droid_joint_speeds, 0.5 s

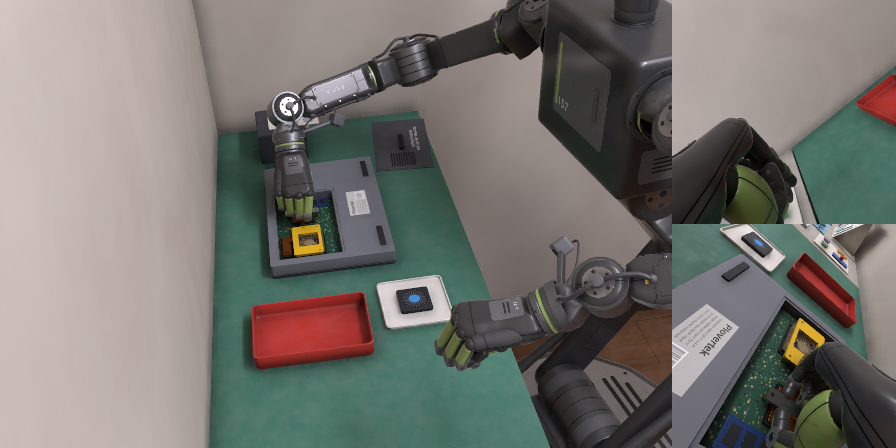R joints 51 43 -51 64 -81 74 104, 526 -271 812, 0 3 -100, 15 99 3, 2, tips 18 32 106, 19 55 107, 7 43 72, -10 40 63, -21 39 57. L joints 35 97 -52 127 33 -18 58, 447 340 977, 40 -12 -91, -88 25 -42, 0, tips 22 -44 81, 17 -48 125, 6 -44 74, -10 -40 66, -22 -39 60. Torso joints 416. Base. Camera 726 1037 1769, -16 -79 -60, -96 25 -8

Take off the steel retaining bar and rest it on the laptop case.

[0.02, 0.02, 0.00, 0.04, 0.01, 0.02, 0.04, 1.00, 0.000, 0.000, 0.000, 0.000, 0.000, 0.000, 0.000, 0.000, -0.009, 0.000, 0.000, -0.009, 0.000, 0.001, -0.005, 0.00, 0.00, -0.01, 0.00, -0.01, 0.00, 0.01, 1.00, 0.000, 0.000, 0.000, 0.000, 0.000, 0.000, 0.000, 0.000, 0.000, 0.000, 0.000, 0.000, 0.000, 0.000, 0.000, 0.000, 0.000, 0.000, 0.000]
